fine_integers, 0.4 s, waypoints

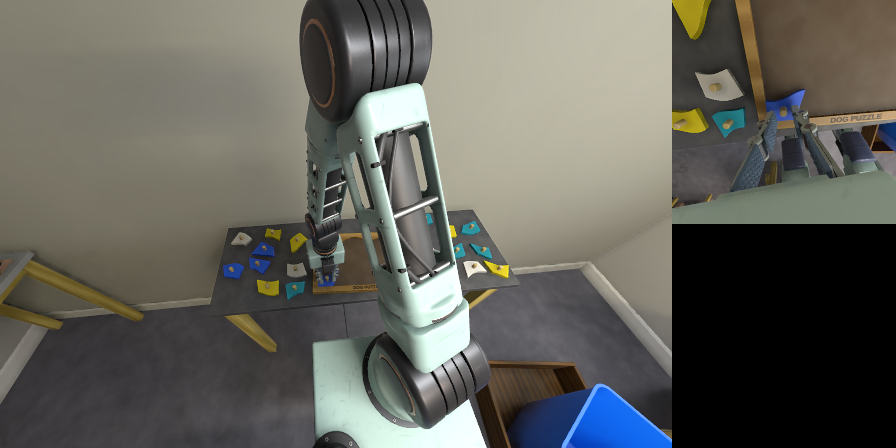R 325 124 56, -1 0 -100, 12 -99 0, 27. Base. Camera -4 128 741, 62 -6 -78, -10 -99 0
32540,12364,5569,-31349,-1825,132,2714,0,0,0

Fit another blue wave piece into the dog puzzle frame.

32841,15349,8569,-31345,-1719,32,2811,-49,-22,-1
